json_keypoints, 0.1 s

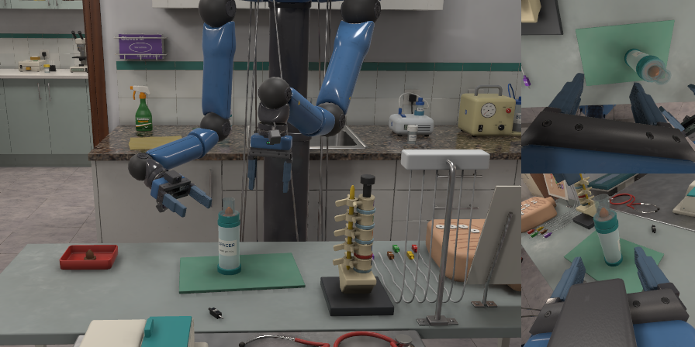R 484 -223 150, 57 77 -30, 80 -59 0, 80. L 544 -28 230, 8 -5 -100, -8 -100 4, 73. Base. Camera 1847 41 634, -96 -7 -28, -7 100 1
{"right": {"points": [416.2, -314.9, 185.5, 444.1, -193.2, 149.6, 524.4, -252.4, 149.6]}, "left": {"points": [534.3, -22.0, 349.2, 540.7, -73.7, 231.6, 547.9, 18.5, 228.0]}, "base": [0.0, 0.0, 0.000]}

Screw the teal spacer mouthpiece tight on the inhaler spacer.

{"right": {"points": [416.9, -315.2, 185.3, 444.8, -193.5, 149.4, 525.0, -252.7, 149.4]}, "left": {"points": [531.3, -11.8, 349.1, 541.2, -63.9, 231.9, 544.7, 28.4, 227.7]}, "base": [0.1, -0.1, 0.000]}
